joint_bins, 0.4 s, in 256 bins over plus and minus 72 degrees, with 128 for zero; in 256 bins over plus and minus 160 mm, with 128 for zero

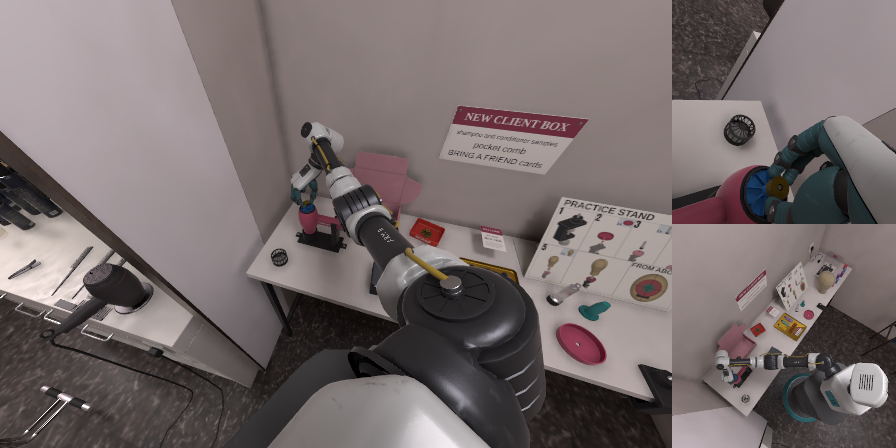R joints 57 30 44 55 -103 -85, 552 -415 204, 0 1 -100, 30 95 1, 16, tips 15 29 124, 24 60 126, 7 61 125, -10 40 66, -22 39 59. Torso joints 455. Base. Head -45 47. Camera 49 -61 738, 48 -48 -73, -71 -71 0

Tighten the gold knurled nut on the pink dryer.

108 133 159 137 140 163 0 130 141 123 127 122 125 127 122 125 128 128 124 129 128 126 128 128 128 128 128 128
